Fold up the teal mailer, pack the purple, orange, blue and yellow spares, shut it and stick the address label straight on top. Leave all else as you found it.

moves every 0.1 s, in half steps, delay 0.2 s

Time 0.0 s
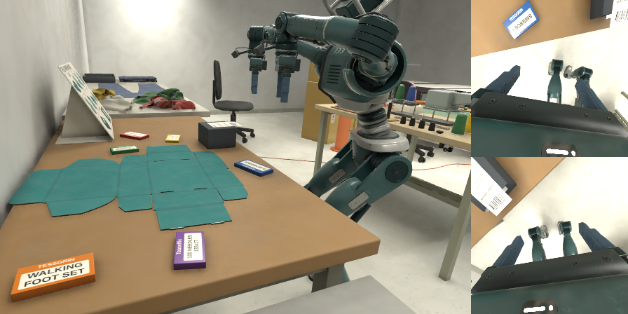C519 R522537565499600500503500600110e548478635 L539534490500600501504499600110e574492425

hold
B501501501
B505505505
B510511510
B515517515
B518522520
B522526524
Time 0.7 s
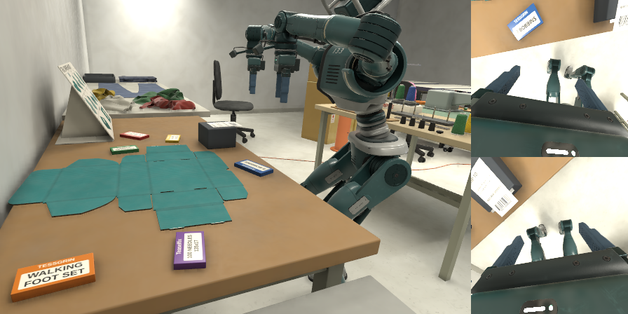C519 R517537558499600500501500600110e542478629 L536534483500600501501499600110e573492419

B526530528
B528532530
B529535532
B531537533
B532537534
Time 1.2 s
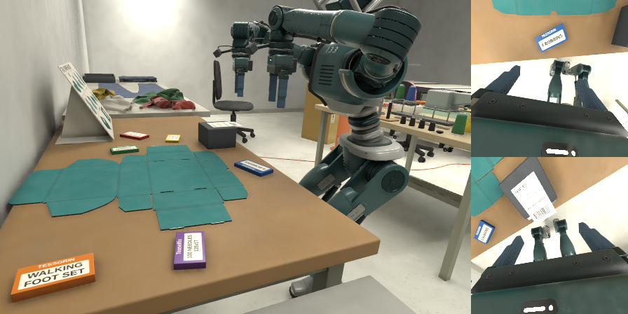C519 R504537533499600500491500600110e524478610 L530534461500600501492499600110e573492403

B531537534
B530536533
B529534531
B527531529
B524528526
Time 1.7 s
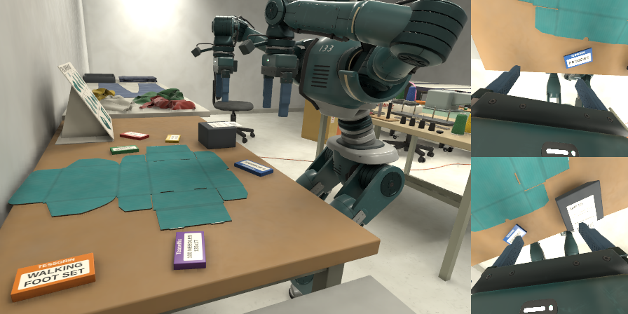C519 R489537495499600500477500597110e496478570 L525534427500600501478499598110e575492373

B520524522
B516519517
B512514513
B508509508
hold
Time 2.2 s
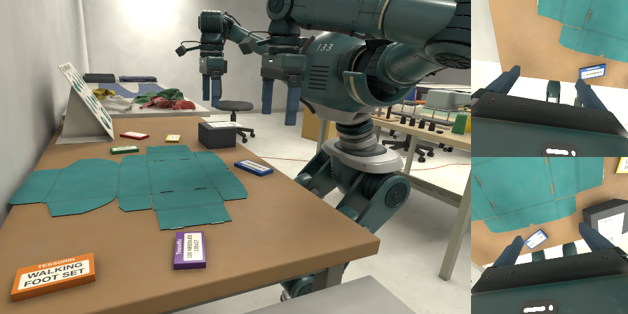C519 R483537474499600500470500596110e486478551 L524534408500600501471499596110e578492359

hold
hold
R500504500 L500504500
R500518498e500516500 L500518498e500518500
R500534500e500534500 L500534500e500534500
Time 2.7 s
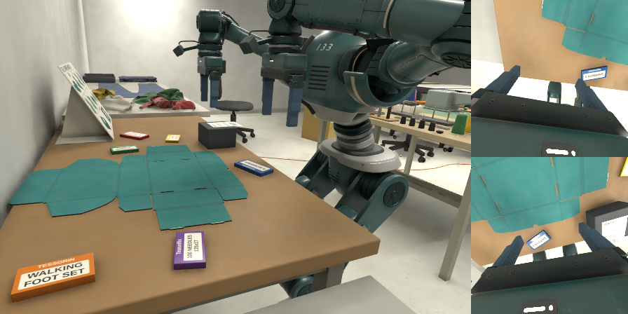C519 R483537471499600500469500595110e484478547 L524534406500600501470499595110e579492357

R500546500e500544500 L500546500e500544500
R500552500e498548500 L500552500e500546500
R500548500e498546500 L500548500e500544500
R500542500e500542500 L500542500e500542500
R500536500e500540500 L500536500e500540500
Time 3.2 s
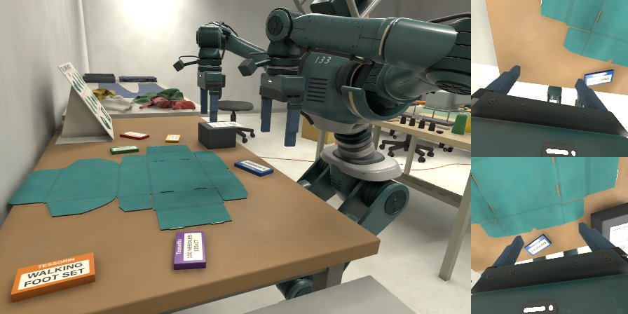C519 R483548471499600500469500595110e483486546 L524545406500600501470499595110e579500356

R500528500e502534500 L500528500e500534500
Re502520502 Le500520500
hold
hold
hold
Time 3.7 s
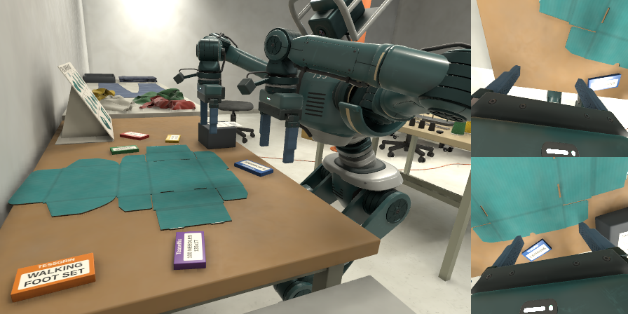C519 R483554471499600500469500595110e484496546 L524552406500600501470499595110e579510357

hold
L467510511502502498470
L433518524501506496500
R498502500 L412524530501508496500
R502502498500504500460 L410524530501508496500
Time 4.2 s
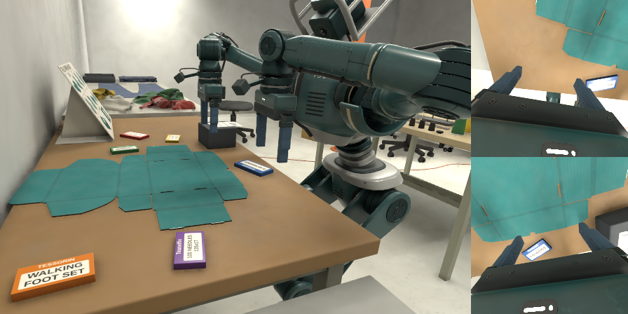C519 R483555471499600500469500595110e484496546 L517554409502600502472499596095e571509358

R511512485498526500460 L409524533501508496500
R519522474498550500460 L405526534501510496500e411496547
R522526469498562502460 L405526534503510495500
R524526469496564503460 L404524532503508495500
R524526469496564503460e505488466 L405526534501508496500
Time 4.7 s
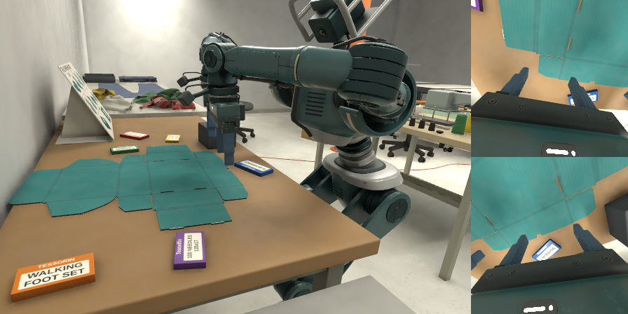C519 R486558466498600499500501600082e484495542 L492561417507600503480498598080e547508370

R524526469496564501468e507488464 L405526534501508496500
R524526467496562501500e508490460 L406526531502510498500
R524526467496562501500 L410532530502508498500
R524526469496562503500 L426546525502506498500
R524526469496562503500 L445560519500504498500
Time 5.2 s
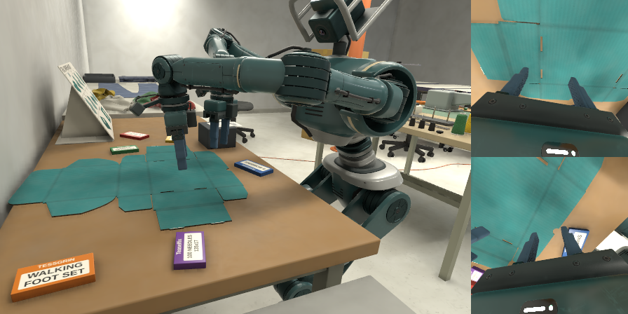C519 R492565458496600498552504585041e485493534 L468567425512599504487497599080e529512385

R524526469496564503500 L469562510
R524526467496564501500 L488556502500502502500
R522526469496562501500 L498540498
R523532471496560503500 L500526498
R514540481498540502500e514502460 L500524500
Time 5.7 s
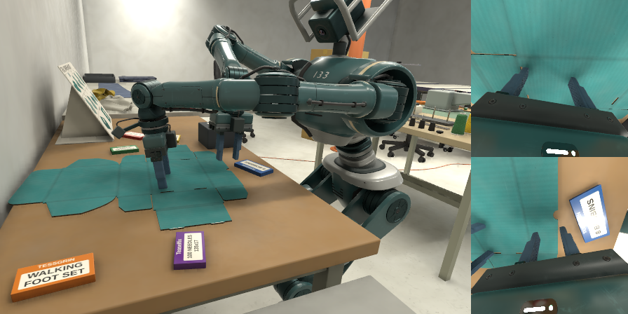C519 R499573449493600498593508536041e489492519 L459582429513599504490497599080e520521398

R508546488498518500500 L500528500
R503536493 L500528500
R500522498500502498500
R498510498
hold
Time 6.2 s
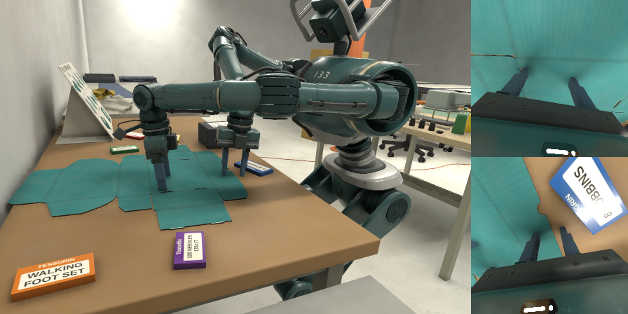C519 R502582446491600498598509517041e491493512 L459582429513599503489498599080e520521399

hold
R489506496 L504532501
R480506494 L509534502
R472504491
R465504491
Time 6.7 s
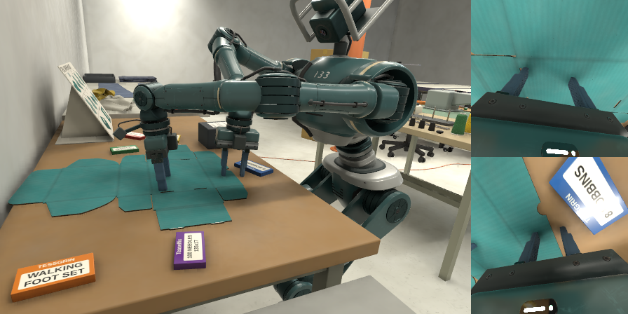C519 R502582446492600499598508517042e490494512 L459582429511599503489499599080e520521398

R476504493
R480504494
R480502494
R480500494497502507500
R480496494494502511500
